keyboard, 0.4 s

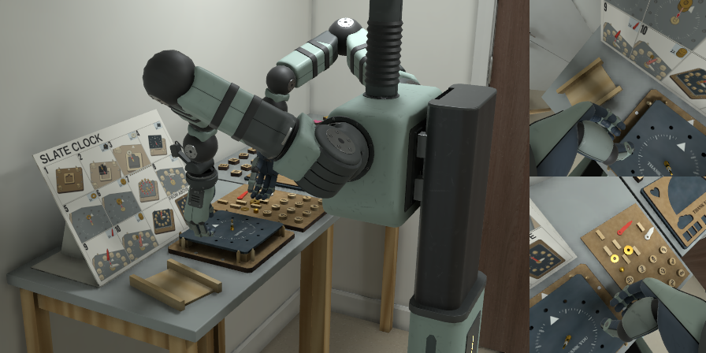R -27 643 1682, -36 71 -60, 29 70 65, 21, tips 13 22 104, 17 56 105, 4 56 106, -11 56 102. L -125 642 1502, 29 70 65, 38 -71 60, 20, tips 12 -23 104, 17 -56 105, 3 -56 105, -11 -56 102. Base. Camera 741, 0 34 94, 100 0 0

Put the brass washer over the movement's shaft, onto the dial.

R> a1 r1 s1 L> x1
